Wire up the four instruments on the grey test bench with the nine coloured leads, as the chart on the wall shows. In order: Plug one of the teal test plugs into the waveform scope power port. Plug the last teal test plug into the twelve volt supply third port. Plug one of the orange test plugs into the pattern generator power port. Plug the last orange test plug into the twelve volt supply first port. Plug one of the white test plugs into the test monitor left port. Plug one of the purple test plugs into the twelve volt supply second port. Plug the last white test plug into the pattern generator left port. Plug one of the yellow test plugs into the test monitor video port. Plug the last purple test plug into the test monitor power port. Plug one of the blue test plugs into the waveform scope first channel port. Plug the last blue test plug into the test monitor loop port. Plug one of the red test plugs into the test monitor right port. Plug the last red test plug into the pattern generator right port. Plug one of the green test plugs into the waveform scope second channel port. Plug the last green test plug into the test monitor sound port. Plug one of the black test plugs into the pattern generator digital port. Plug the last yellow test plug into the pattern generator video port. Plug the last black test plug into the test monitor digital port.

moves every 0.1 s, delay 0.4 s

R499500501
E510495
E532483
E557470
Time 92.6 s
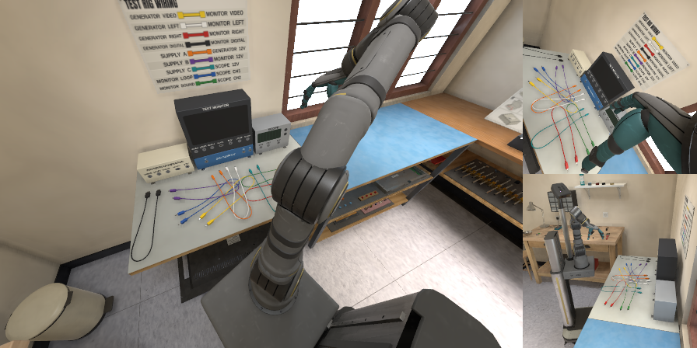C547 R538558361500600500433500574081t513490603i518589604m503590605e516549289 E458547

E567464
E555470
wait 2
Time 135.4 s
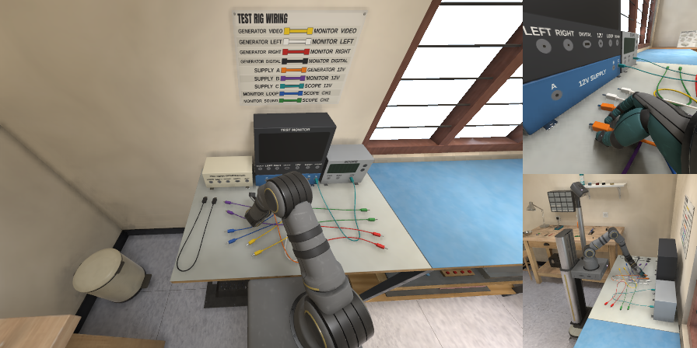C545 R511677381483569571597500523006t513526605i513554606m505536563e515577311 E497545

Rt500511496i501489496m500500498
Rt501518493i503483492m500500497
Rt502519492i504482492
Rt501513495i502488495m500500497
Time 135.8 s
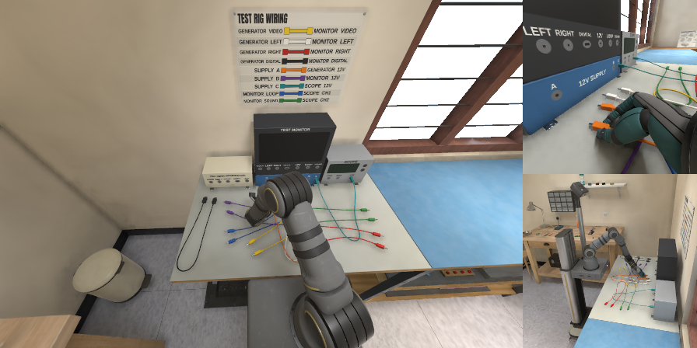C545 R511677381483569571597500523002t513528605i513550606m505536563e515577311 E497545

R501497500t501507497i498492497m500500497
R501483500
R498467501t503507498m500500497
R486454502499503500500i500492497
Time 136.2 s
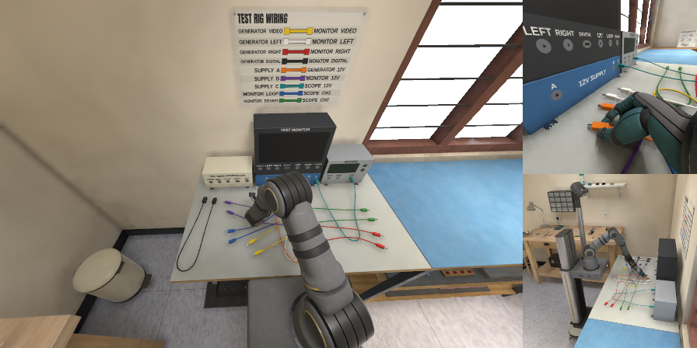C545 R511677381483569571597500523000t512531604i520548606m505537559e515577311 E497545

R471451504499506500500
R453461506499510500500t502510497i501492497m500500498
R442477506499512500500t501509497m500500498
R440500507498513500500t501511497i501491497
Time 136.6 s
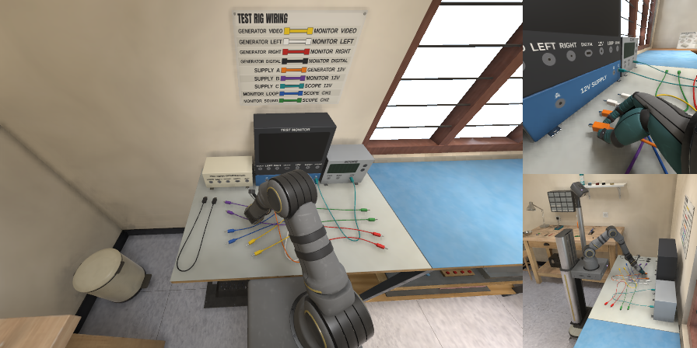C545 R510668381484569571597500522001t513529604i513549605m505537556e516571307 E497545

R446517509498512500500t502512496i502489496m500501498
R463523516499508500500t502514495i502487495
R479520523500504500500t502515494i503485494
R492514526t502517494i503483493
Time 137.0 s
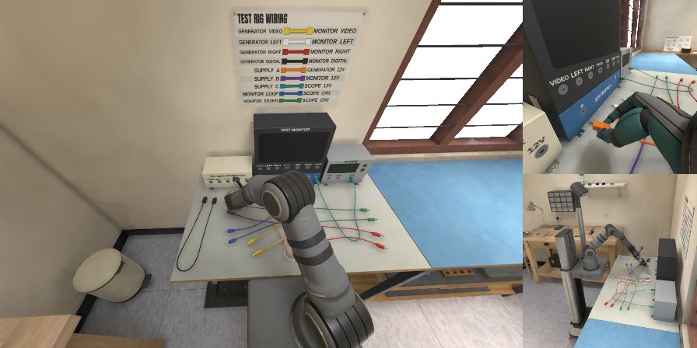C545 R492658383493570571600500510001t514529604i513549605m505537554e511574306 E497545

R498509524t502517493i503482492
R500505516
Rt501511496i501487495
R501500503t501506498i497492497
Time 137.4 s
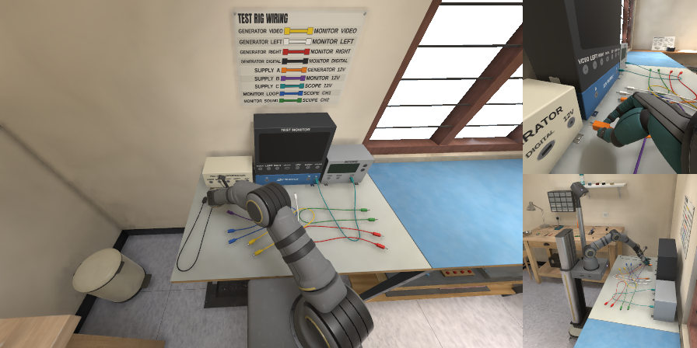C545 R482666390499571571600500502001t514530604i514549605m505538552e504589312 E497545

Rt503506498
Rt504508498
Rt503508498i501493498
hold
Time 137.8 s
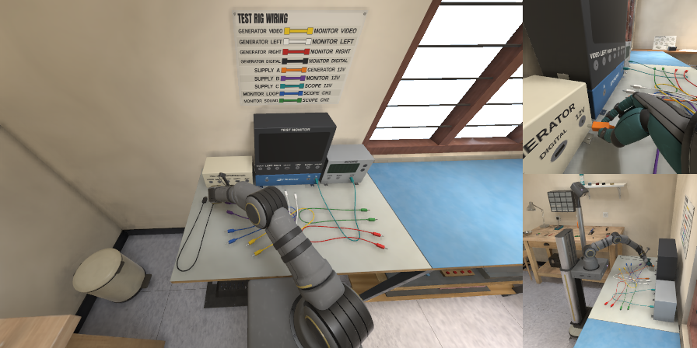C545 R482667394499570571600500502001t512530604i514549605m505538552e503593313 E497545

hold
R501499504499500500500
R501500507
R501500508t500507498i502491497
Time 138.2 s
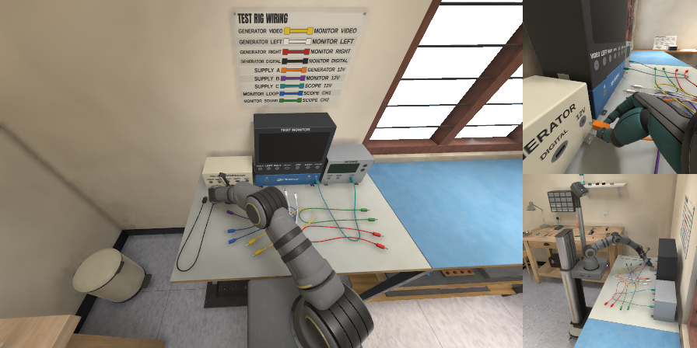C545 R482667394499570571600500502002t515529604i513550605m505538552e503593313 E497545

R500500508
R500500508
R500500509
hold
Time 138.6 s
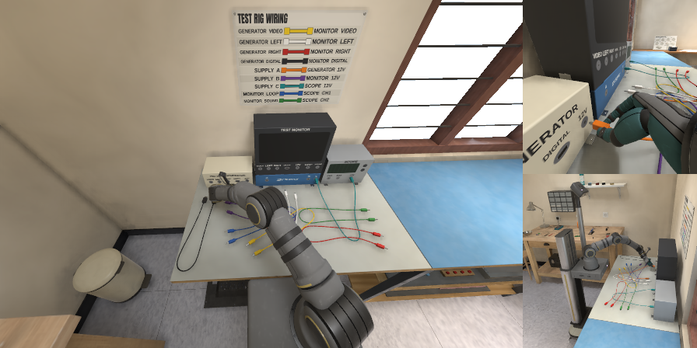C545 R482667396499571570600500502001t515530604i513550605m505538552e503594314 E497545

Rt501509497i501491497
Rt502511497i501489496
Rt502512496i501487495
Rt502514495i502485494
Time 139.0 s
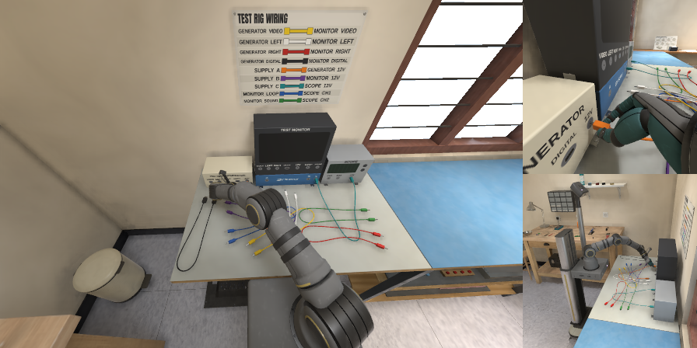C545 R482667398499571570600500502001t513529604i514549605m505538552e503597315 E497545

Rt503519492i504480491m500500501
R499500502t505530484i506471483
R498500502t506533481i508467479
R497500503t506533480i508466478
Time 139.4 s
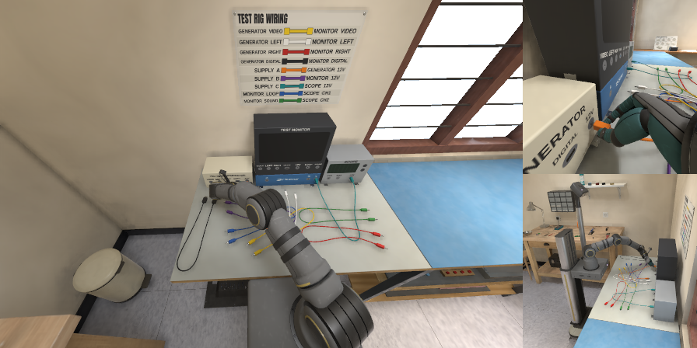C545 R481667398499571570600500502001t513530604i513549605m505538552e503597315 E497545

R497500503t505533481
R497500504
R498500506500500501500m500500499
R498500508
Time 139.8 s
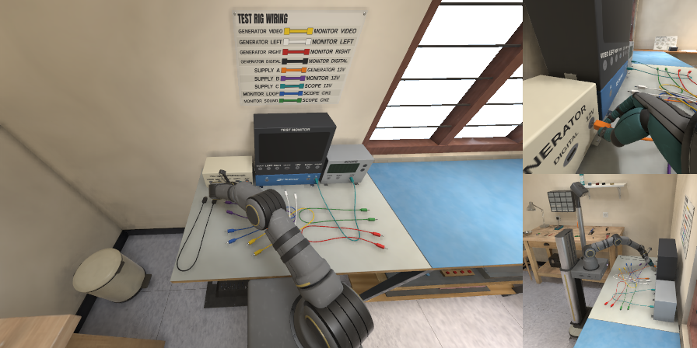C545 R481667398499571570600500502000t514532604i513549605m505538553e503597315 E497545

R498500509
R498500510
R499500511500499500500
R499500512
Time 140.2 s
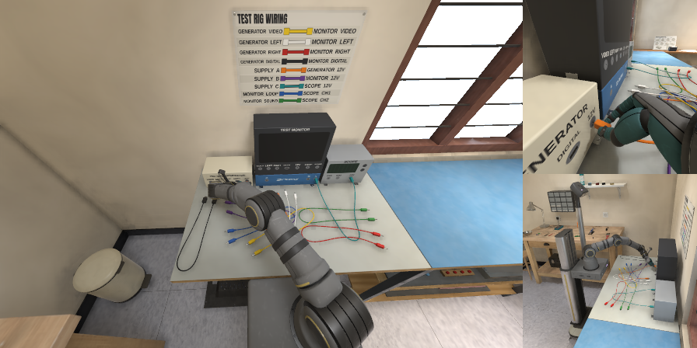C545 R480668399499571570600500501000t514531604i513549605m505538553e502599315 E497545

R499500513
R498501508
hold
hold
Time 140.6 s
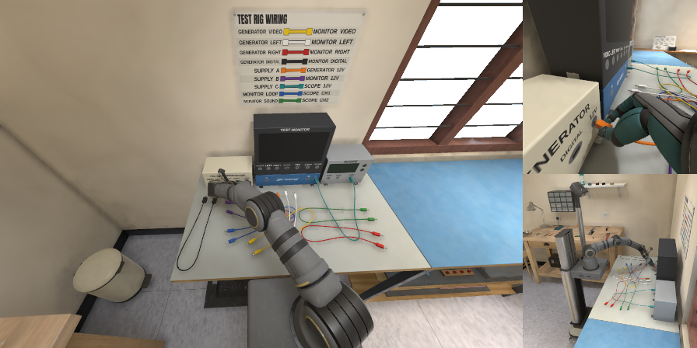C545 R480667401499572570600500501000t514532603i513550605m505538552e502601316 E497545

Rt502530482
hold
Rt502523488i506471485
R501500501t501508497i502489497
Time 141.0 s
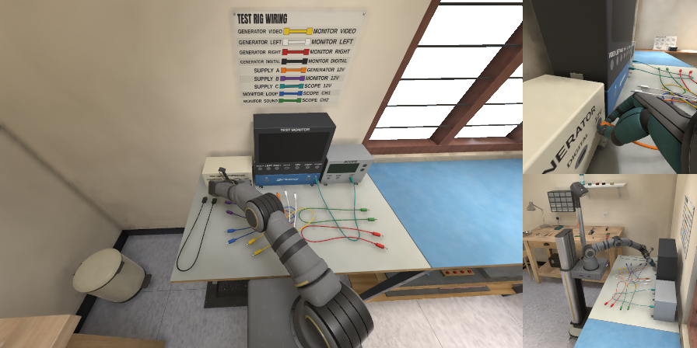C545 R480668402499572570600500501000t515534603i513551606m505538552e502602316 E497545

R504500500t500499500i500499500
R505500499500500500500i500500499
Rt500499500i500501500
R502500500t501499500i500501500
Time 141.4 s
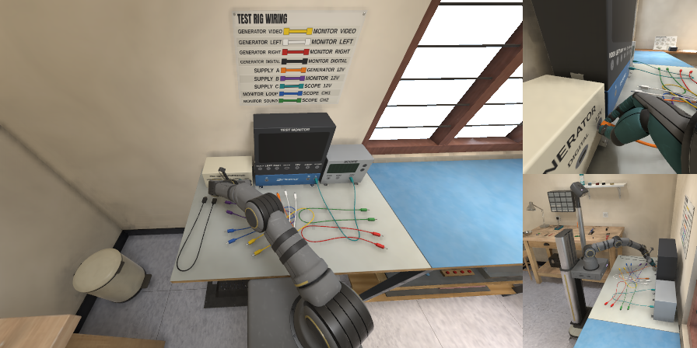C545 R480668402499572570600500501000t514534603i513552606m505538552e502602316 E497545

Rt500494500i500505500m500500502
Rt499489500i500506499m500498503
Ri500504499m500500504
R501499497501500500500t499494501m500500505
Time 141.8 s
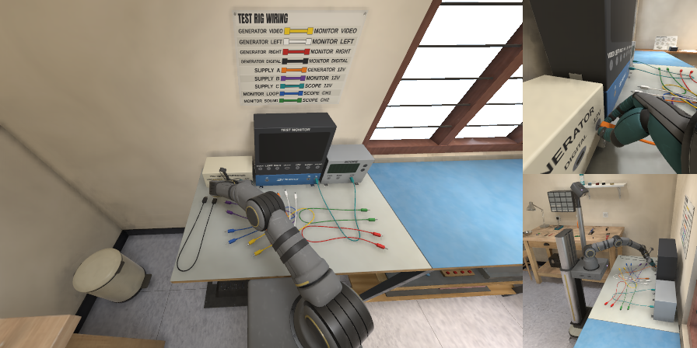C545 R481668401499572570600500501002t514531604i513554606m505538552e503600315 E497545

R502499494503500500500m500500505
R502499491504500501500m500500505
R502499491504499501500m500500502
Rm500500502
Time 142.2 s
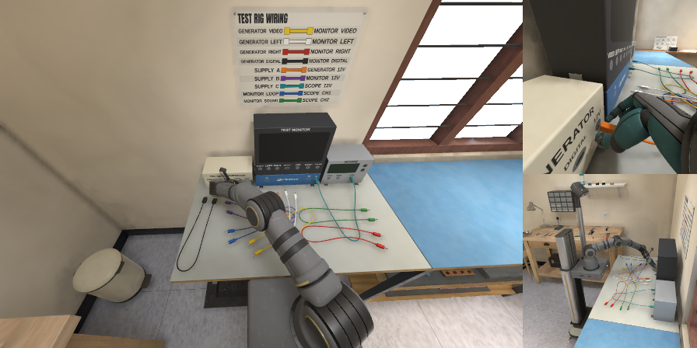C545 R481668401499571570600500501014t513521604i513559605m505537557e503600315 E497545

R502499497501500500500
Rm500500502
hold
hold
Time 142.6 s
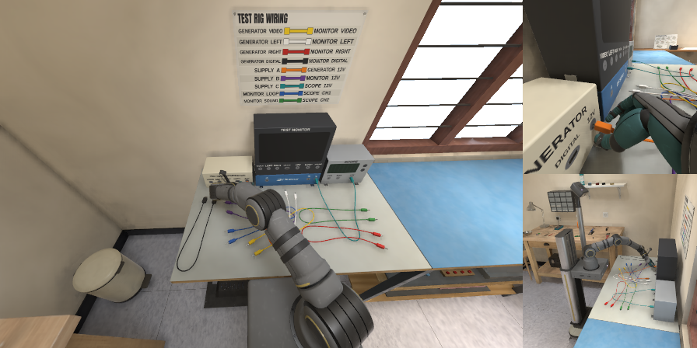C545 R482667399498568573600500502015t513520605i513559605m505537561e503596314 E497545

Rt500505500i500496500
hold
Rt500505500i500496500
Rt500504500i500496500
Rt499504500i500496500
Rt499504500i500496500
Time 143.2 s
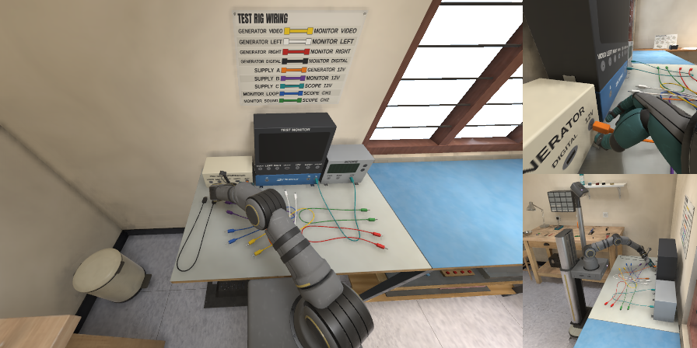C545 R482667398499568573600500502012t513522605i513557605m506536563e503596314 E497545

Rt500505500i501496500
Rt500505500i500495500
Rt501506498i501494498
Rt502520491i503480491m500500498
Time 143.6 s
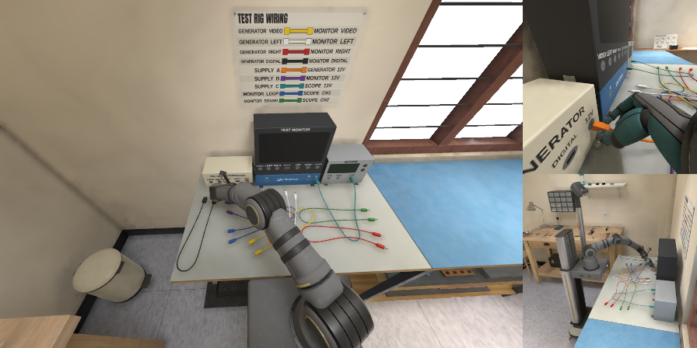C545 R482667398499568573600500502004t513527605i513553605m506537563e503596314 E497545

Rt505532482i507470482m500500497
Rt505534480i503467479
Rm500500497
R499500499t510532480m500500497
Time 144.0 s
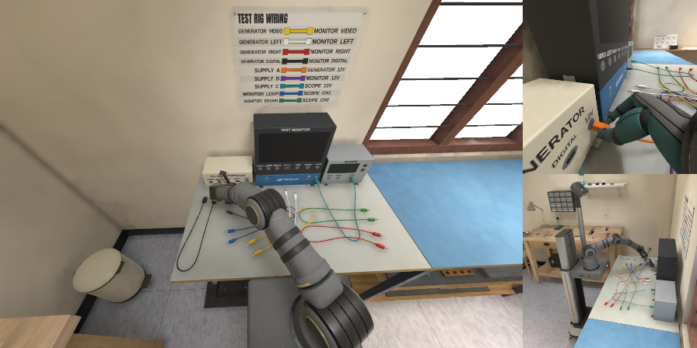C545 R482667398499568573600500502001t513530605i514550605m506537563e503596314 E497545

R498500499t511533480
R495501499m500500497
R494501500
R495501502
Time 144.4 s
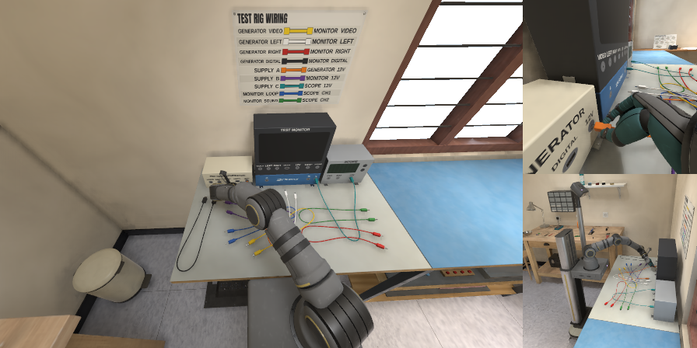C545 R482667399499568573600500501000t509532604i515549605m506537559e503596314 E497545

R497500504m500500498
R498500506
R498500507
R498500508t508534479m500501498
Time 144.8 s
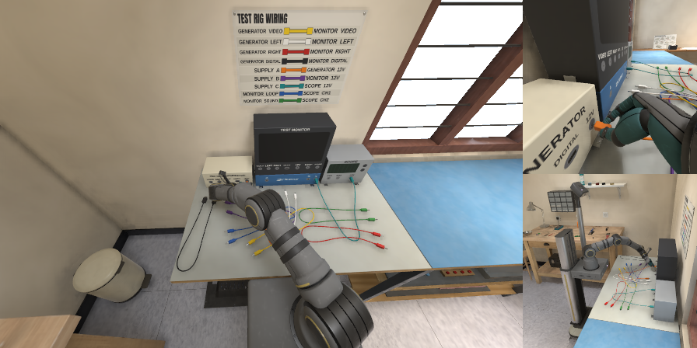C545 R481667398499568573600500501000t511531604i514549605m506537556e502598314 E497545

R499501509
R499501510
R499501512t506533480
R499501512
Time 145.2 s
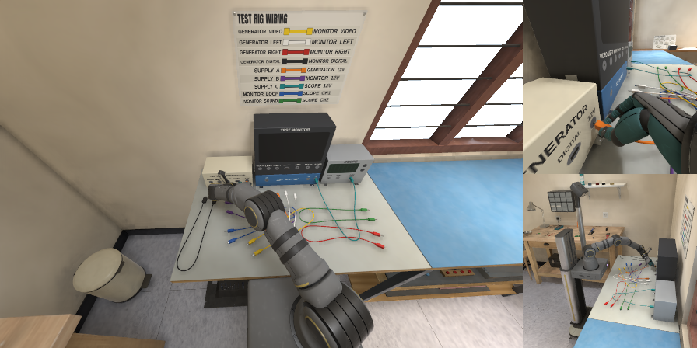C545 R480667399499568573600500501000t512531604i513549605m506537554e502599315 E497545

R498501508
hold
hold
Rt504531482
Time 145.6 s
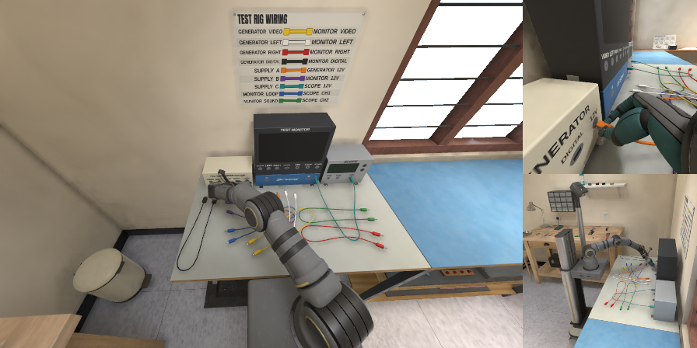C545 R480668401499568573600500501000t514533603i513550605m506538552e501601315 E497545

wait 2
R499500504t503528484i507468481
R500500502t502526486i506470483
Rt502524488i506471485
R500500502500498500500t502523489i505472486
R500500503t502522489i505473486
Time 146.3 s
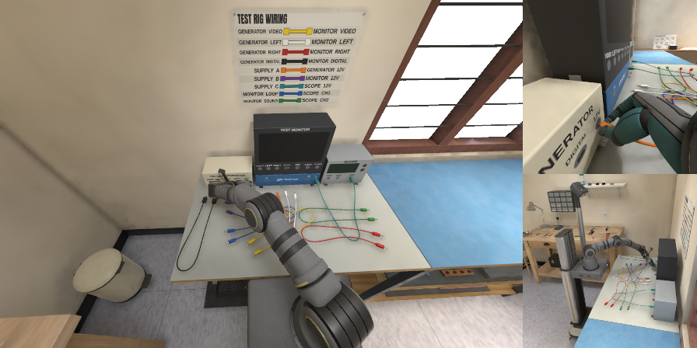C545 R480667401499568573600500501000t513533603i513551605m506538552e501601315 E497545

R500500504i505474487
R499500505
R499500506t502521490
Ri505474488
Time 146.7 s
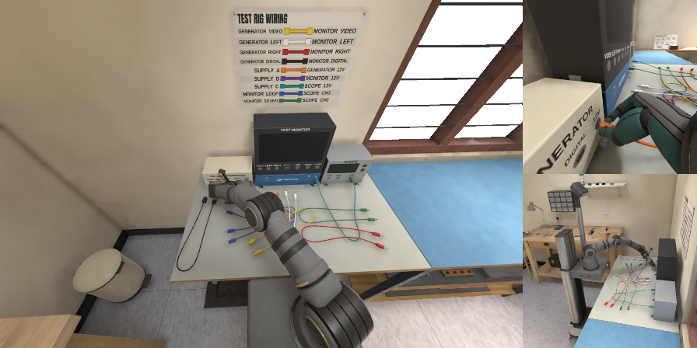C545 R480667401499568573600500502000t513533603i513551605m506538552e502600315 E497545

hold
Rt502520491
hold
hold
